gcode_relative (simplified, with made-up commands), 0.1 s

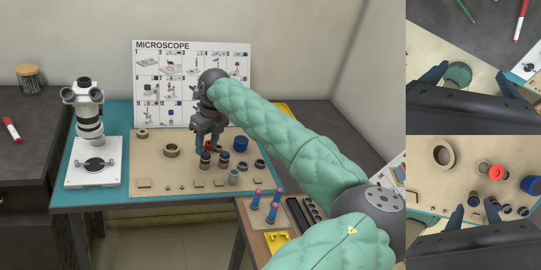R 883 -398 78, 0 0 -100, 69 -72 0, 46. L 671 237 255, 0 0 -100, 50 -87 0, 110. Camera 117 -381 680, 81 0 -59, 7 -99 10

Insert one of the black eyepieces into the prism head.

T1 G91 G1 X0.1 Y-0.1 Z-1.9
